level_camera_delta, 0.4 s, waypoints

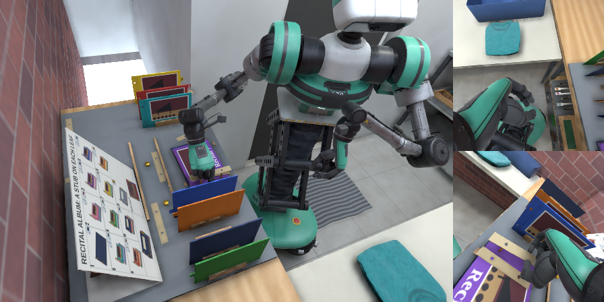R 14 795 593, 4 100 2, 39 0 -92, 9, tips 17 30 107, 18 63 108, 6 45 63, -10 43 56, -22 42 51. L 373 703 575, -58 81 8, -57 -47 67, 12, tips 15 -33 124, 24 -60 125, 6 -60 125, -10 -40 66, -21 -39 60. Base. Camera 868, 8 74 67, 99 -11 0

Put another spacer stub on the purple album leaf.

R500508506500503500491t500508496i502491496m500500500r500500500l500500500 L500500500500500500501t499500500i500500500m500500500r500500500l500500500
